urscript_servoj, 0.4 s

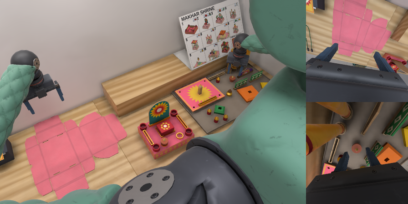R joints 22 63 -40 81 67 -72 64, 673 -678 74, 0 0 -100, -82 -58 0, 52. L joints 50 44 -51 97 63 -101 40, 809 301 318, 0 0 -100, 0 -100 0, 110. Torso joints 945. Base. Camera 7 294 1043, 57 -35 -74, -56 -83 -4
servoj([0.3824, 1.1026, -0.7003, 1.4114, 1.1624, -1.2501, 1.1103]) # right
rq_move(134) # right
servoj([0.8799, 0.7669, -0.8870, 1.6855, 1.1030, -1.7622, 0.7024]) # left
rq_move(0) # left
set_torso([0.945])
set_base([0.000, 0.000, 0.0000])

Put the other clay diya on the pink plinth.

servoj([0.3813, 1.1029, -0.7005, 1.4173, 1.1595, -1.2512, 1.1167]) # right
set_base([0.000, 0.000, 0.0003])
